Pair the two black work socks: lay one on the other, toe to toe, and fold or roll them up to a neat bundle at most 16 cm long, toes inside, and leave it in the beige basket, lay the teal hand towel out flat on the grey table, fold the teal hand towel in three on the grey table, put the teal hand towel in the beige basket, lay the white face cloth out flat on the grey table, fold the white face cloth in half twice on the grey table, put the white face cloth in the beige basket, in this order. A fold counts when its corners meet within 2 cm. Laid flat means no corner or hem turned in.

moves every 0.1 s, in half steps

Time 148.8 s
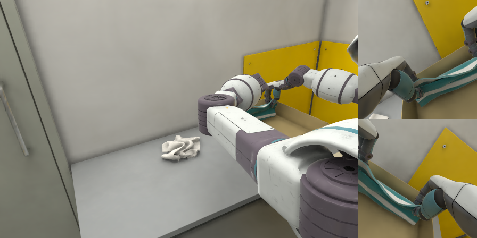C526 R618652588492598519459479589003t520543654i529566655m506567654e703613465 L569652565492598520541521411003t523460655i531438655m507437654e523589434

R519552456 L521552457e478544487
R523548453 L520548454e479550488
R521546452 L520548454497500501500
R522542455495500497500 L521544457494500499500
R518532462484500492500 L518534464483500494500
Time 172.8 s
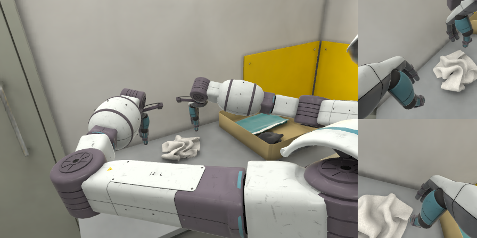C526 R510651542500600500495500600052t521522653i530594655m506594655e619613473 L452644501500600500517500401049t522477653i529407655m506407655e443589361

Re499492502
hold
hold
hold
hold
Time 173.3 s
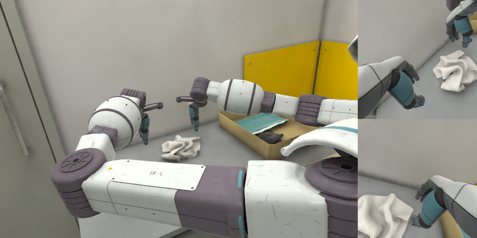C526 R510651542500600500495500600052t521522653i530594655m506594655e619612473 L452644501500600500517500401049t522477653i529407655m506407655e443589361

R499520502
R496542503500498500500
R496566505500496500500
R495572506500494500500
R497570505
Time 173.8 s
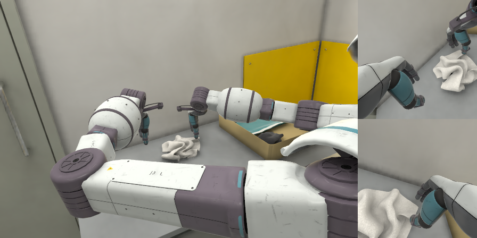C526 R509664543500600499492501600052t521522653i530594655m506594655e618617471 L452644501500600500517500401049t522477653i529407655m506407655e443589361

R499558502e501520494
R500542500502500501500
R500528500
R500514500
hold
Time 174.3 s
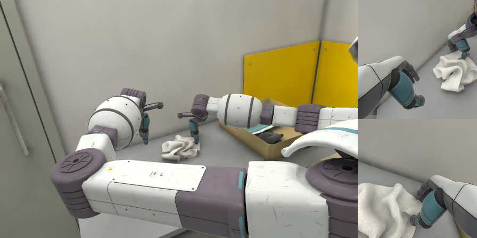C526 R509671543500600500492500600052t521522653i530594655m506594654e618620470 L453643500500600500517500401049t522477653i529407655m506407655e443589361

hold
hold
hold
R501510498t500502500i500496499m500497500
R501506494t500504500i500494500m500495500
R501506494
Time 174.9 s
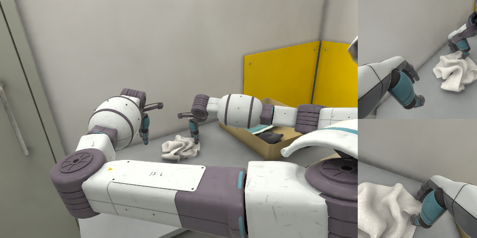C526 R509671542500600500492500600045t521524653i530590654m506591654e618620470 L452644501500600500517500401049t522477653i529407655m506407655e443589361

R501506494t500503500i500496500m500496500
R501506494t500503500i500495500m500496500
R502506492i500495500m500496501
R502506492t501502500i500495500m500496500
R501506494t501502501i500495500m500495500
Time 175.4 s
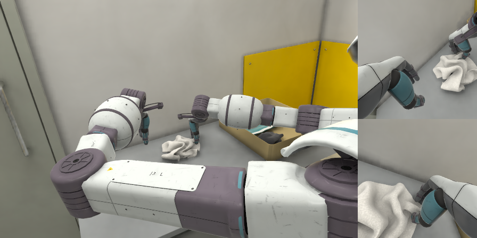C526 R509671541500600500492500600035t521529652i530584655m506585655e619621470 L452643501500600500517500401049t522477653i529407655m506407655e443589361

R501506494t500502501i500495500m500495500
R502506492t500502501i500495500m500495500
R502506492t500503500i500495500m500495500
R502506492t500503500i500495500m500495500
R501506494t500503500i500495500m500496500
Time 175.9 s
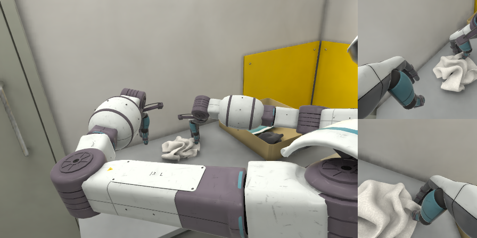C526 R509671539500600500492500600020t521536653i530576655m506577654e620622470 L452643501500600500517500401049t522477653i529407655m506407655e443589361

R501506494t500502501i500494500m500495500
R502506492t500502501i500494500m500495500
R502506492t500503501i500494500
R502506492t500504500i500494499m500495500
R499506493t500504500i500493499m500495500
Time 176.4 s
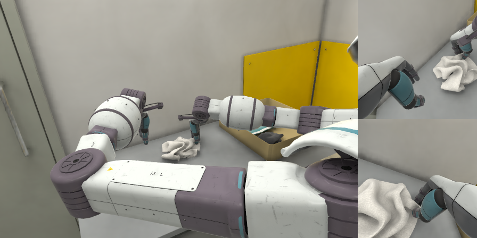C526 R509671538500600500492500600009t522541653i530569655m506572654e620622470 L452643501500600500517500401049t522477653i529407655m506407655e443589361

R499506493t500505500i500493499m500495500
R499506493i500495500m500495500
R501508494t500501500i500499499m500494500
Rm500494499
Rm500493499
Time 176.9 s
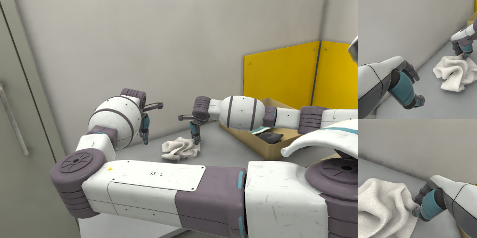C526 R509670537500600500492500600005t522542654i530569655m506565655e621623470 L452643501500600500517500401049t522477653i529407655m506407655e443589361

R501506498t501515496i500487496m500496497
R501498498t502527491i499479493m501493495
R500488500t504536485i498473489m501490493
R500480500
R500478500t504535485i498475489
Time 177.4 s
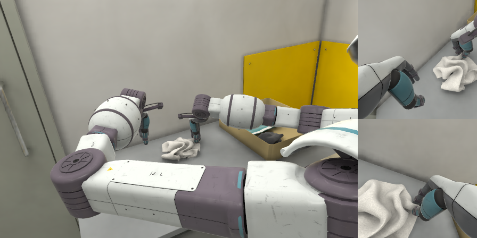C526 R509668537500600500492500600000t523544653i532565655m506563653e621622470 L452644501500600500517500401049t522477653i529407655m506407655e443589361

R498484499t503535485
hold
Rt503536485i497475488m501490495
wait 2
Ri497475488
hold
R511500501500498500500 L503502504
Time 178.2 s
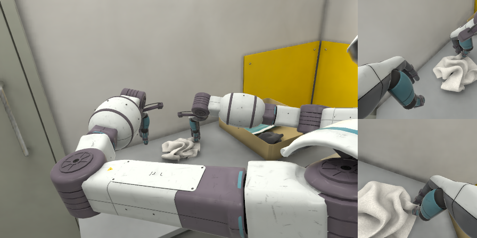C526 R509666537500600500492500600000t522544654i530565655m506562654e621621471 L452644501500600500517500401049t522477653i529407655m506407655e443589361

R532498502500492500500e541498511 L511502514500504500500
R556498508500486500500e571500515 L519504525500506500500
R579496512500482500500e595504515 L528506534500506500500
R590498511500480500500i498474488e605506513 L533508538500506500500
R593496510500478500500e608504511 L533508538500508500500
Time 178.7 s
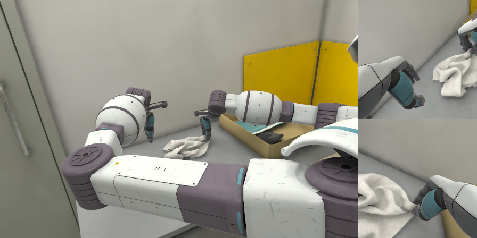C526 R526666538500600501478499598000t522544654i530565656m506562653e638622474 L458645508500600500512500401049t522477653i529407655m506407655e446590367

R587494509497478501500e602500505 L529504536502508501500
R576496508497480501500e588498503 L524506532502506501500
R557496506497486501500 L519506525500504500500
R530498502498492499500
R508498502
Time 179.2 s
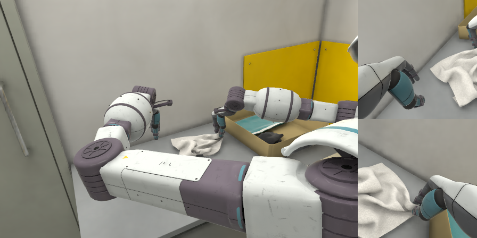C526 R540665540500600500467500594000t523544654i530565656m506562653e657622474 L463646514500600499508499400049t522477653i529407655m506407655e449591374

hold
L498500499
hold
L504500502t500499500i500501500m500501500
L514508518t500498500
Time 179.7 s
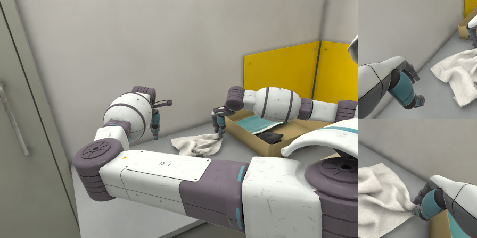C526 R540665540500600500466500594000t523544654i530565656m506562653e657622474 L463646514500600500508500400049t522477653i529407655m506407655e449591374

L528516538500498500500t500494499i500504499m500502499
R500502500 L546528565500496500500t500499500i500501500m500501500e538506563
L558536582500494500500e553508579
L566538592500494500500e565512590
L566538592502494501500e572516589
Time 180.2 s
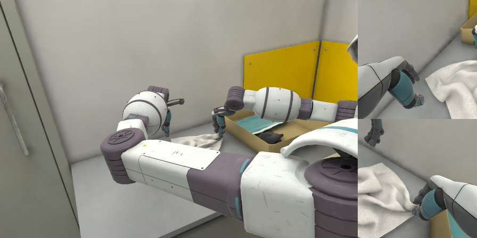C526 R540665540500600500466500594000t523544654i530565656m506562653e657622474 L476654532501600499512499401046t522475653i529409654m506409655e460593391

L559534580502494501500
L547526563501494503500
L528518538
hold
hold
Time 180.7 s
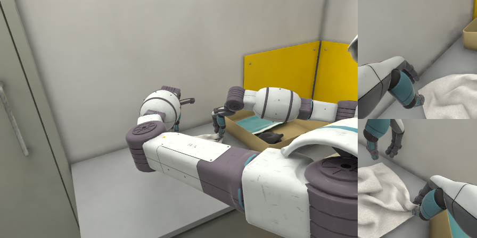C526 R540665540500600500466500594000t523544654i530565656m506562653e657622474 L484659543500600499515499401046t522475653i529409654m506409655e473596404

hold
hold
hold
L500524500
L500546500
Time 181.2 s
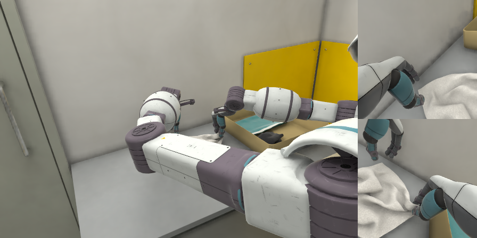C526 R540665540500600500466500594000t523544654i530565656m506562653e657621474 L484661543500600500515500401046t522475653i529409654m506409655e473596404

L500564500
L499560502e508524502
L500550500
L502534501
L500516500
